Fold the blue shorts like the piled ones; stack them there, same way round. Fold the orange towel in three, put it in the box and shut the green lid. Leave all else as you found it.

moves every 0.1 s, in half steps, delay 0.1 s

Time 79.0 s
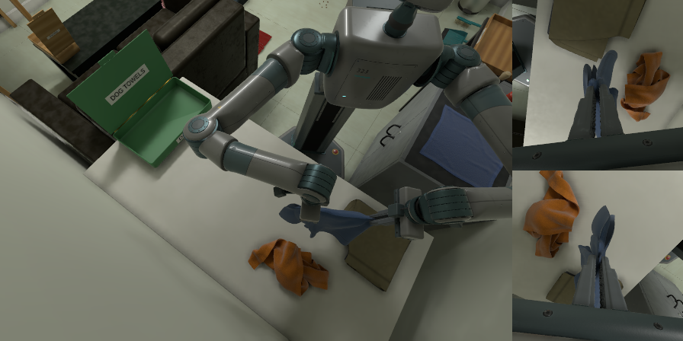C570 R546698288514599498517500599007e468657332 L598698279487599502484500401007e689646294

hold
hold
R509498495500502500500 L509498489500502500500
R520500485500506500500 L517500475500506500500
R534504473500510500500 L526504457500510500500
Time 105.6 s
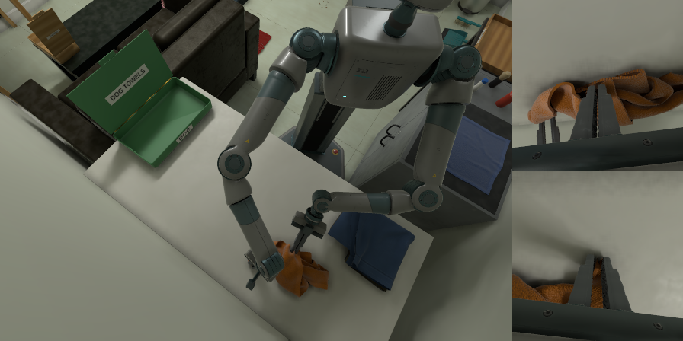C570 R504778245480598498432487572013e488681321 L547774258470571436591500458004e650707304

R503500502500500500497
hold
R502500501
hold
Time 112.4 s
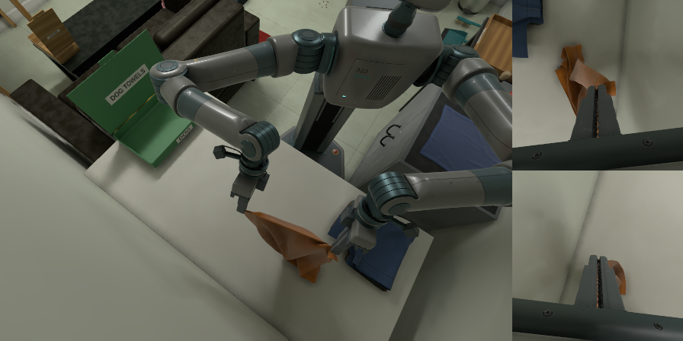C570 R494680284484591462535541584003e446642367 L560680256484591462464458416003e655619297

R487412520484502508500 L493412518484500508500
R488410521484500508500 L492412519482500506500
R487412523484500508500 L493410522482500506500
R486412524484500508500 L491412524482500506500
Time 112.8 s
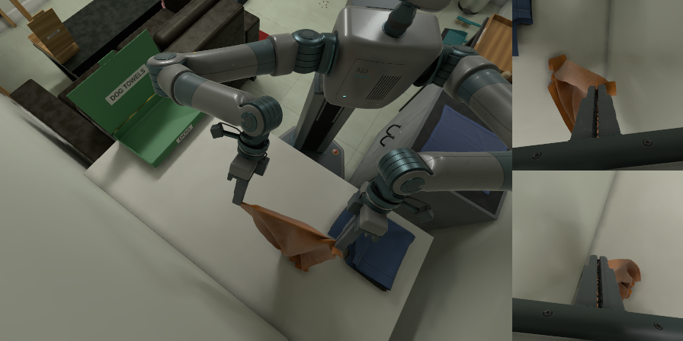C570 R491666287480586454534550579003e445639370 L558666259480586454466450420003e657611300

R487418526485500506500 L493418525485500506500
R488424524488500506500 L494426521487500507500
R492440519491500505500 L495440519489500504500
R496452515492502504500 L499454514492500504500e498472516
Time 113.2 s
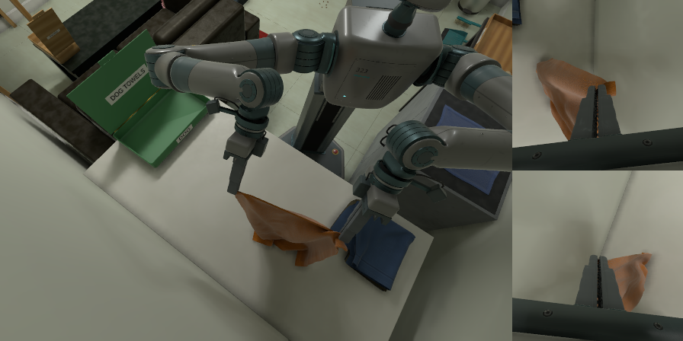C570 R489652291478581446532558575003e444635373 L556652262477581446468442425003e657603304

R498472509495502503500 L500470510493500502500
R499484507
R502492504
hold
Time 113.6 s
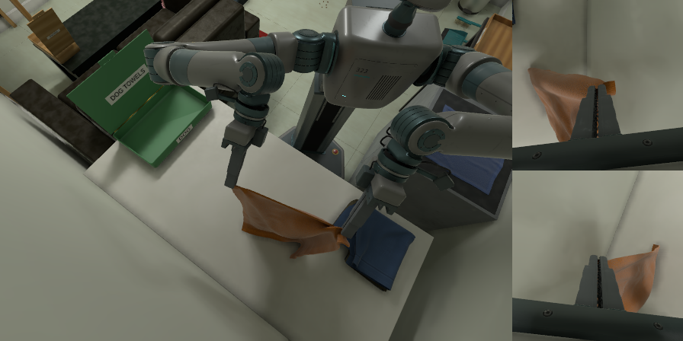C570 R488647293476579444531561573003e444634374 L556646264476579443469438428003e657599306

hold
hold
hold
hold
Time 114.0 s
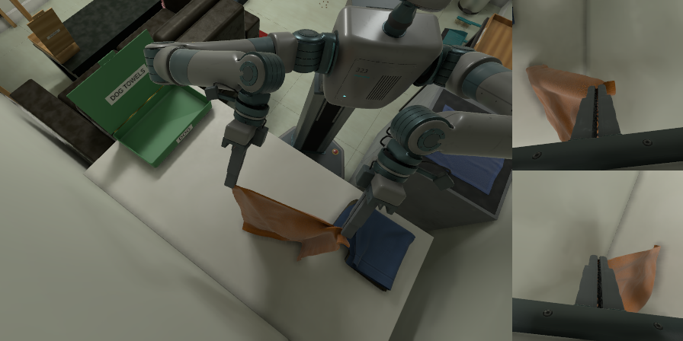C570 R488647293476579444531561573003e444633374 L555646264476579443469438428003e657599306

hold
hold
hold
hold
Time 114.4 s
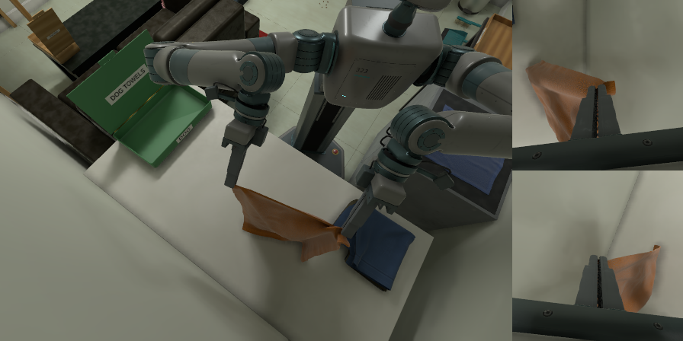C570 R488646293476579444531561573003e444633374 L555646264476579443469438428003e657599306

hold
hold
hold
hold
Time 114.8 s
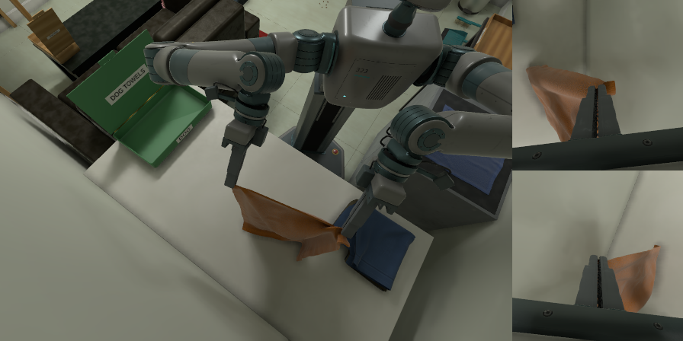C570 R488646293476579444531561573003e444633374 L555646264476579443469438428003e657599306

hold
hold
hold
hold
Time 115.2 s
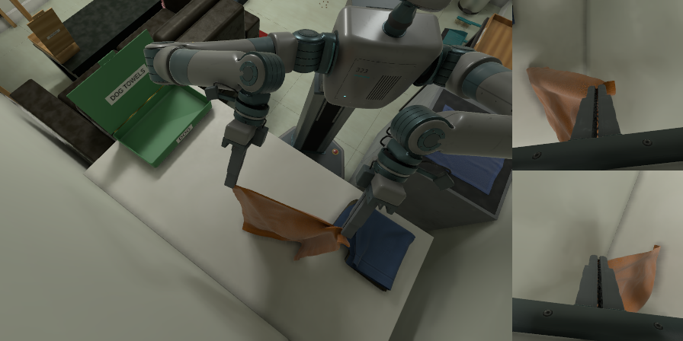C570 R488647293476579444531561573003e444633374 L555646264476579443469438428003e657599306

hold
hold
hold
hold
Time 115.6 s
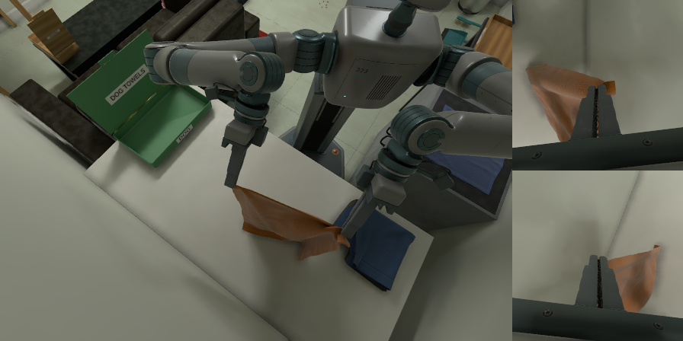C570 R488647293476579444531561573003e444633374 L555646264476579443469438428003e657599306

hold
hold
hold
hold
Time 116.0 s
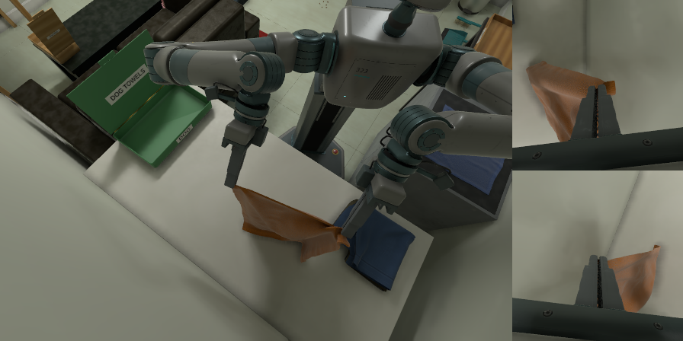C570 R488647293476579444531561573003e444633374 L555646264476579443469438428003e657599306

hold
hold
hold
hold
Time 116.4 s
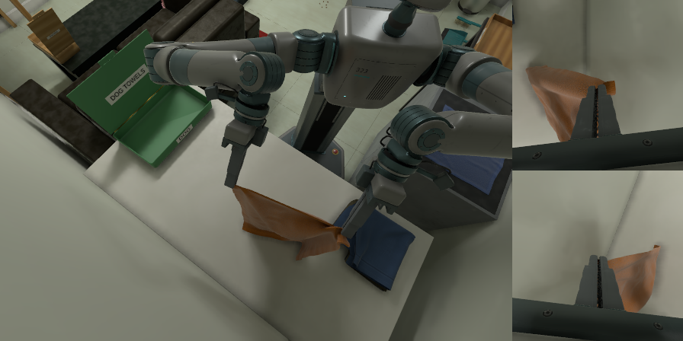C570 R488647293476579444531561573003e444633374 L555646264476579443469438428003e657599306

hold
hold
hold
hold
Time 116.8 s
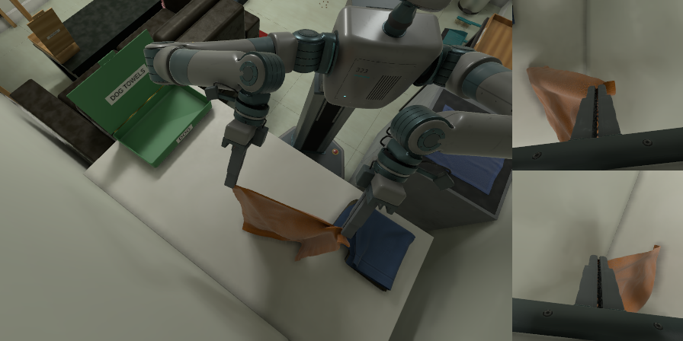C570 R488647293476579444531561573003e444633374 L555646264476579443469438428003e657599306

hold
hold
hold
hold
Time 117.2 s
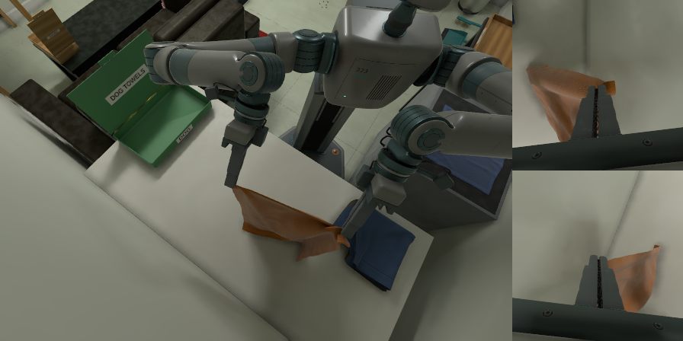C570 R488647293476579444531561573003e444633374 L555646264476579443469438428003e657599306

hold
hold
hold
hold
